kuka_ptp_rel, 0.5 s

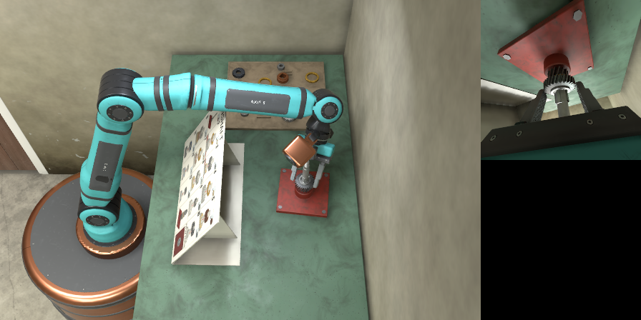R joints -4 15 88 -35 94 117, 758 -78 83, -21 -58 -78, 94 -35 0, 58. Base. Camera 653 -892 1399, -5 55 -83, 100 4 -4

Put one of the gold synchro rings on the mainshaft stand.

PTP_REL {A1 -0.96, A2 0.45, A3 -1.76, A4 0.21, A5 1.62, A6 0.02}
GRIP(71.0)
